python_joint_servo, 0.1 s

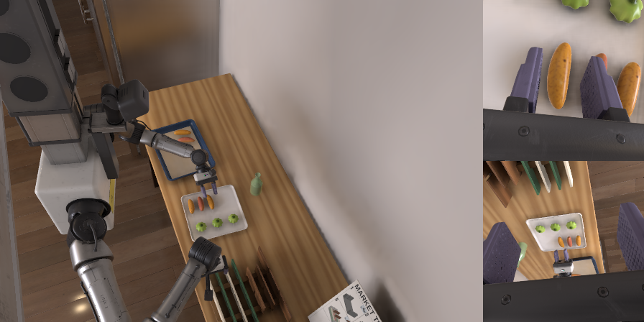R joints 68 74 -57 127 93 -98 133, 395 -346 1278, 5 7 -100, -99 -15 -6, 94. L joints 9 34 -30 92 82 -55 112, 446 167 932, 19 -78 -60, -97 -24 0, 39. Torso joints 549. Base. Camera 361 -870 2579, 12 59 -80, 99 -14 5
right.servo_j([1.191, 1.292, -0.993, 2.217, 1.619, -1.716, 2.325])
right.gripper.move(0.094)
left.servo_j([0.161, 0.588, -0.530, 1.614, 1.436, -0.957, 1.953])
left.gripper.move(0.039)
torso.move(0.549)
base.move(0.000, 0.000, 0.000)

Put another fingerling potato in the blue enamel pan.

right.servo_j([1.191, 1.293, -0.993, 2.217, 1.620, -1.717, 2.324])
left.servo_j([0.163, 0.567, -0.537, 1.580, 1.434, -0.948, 1.927])
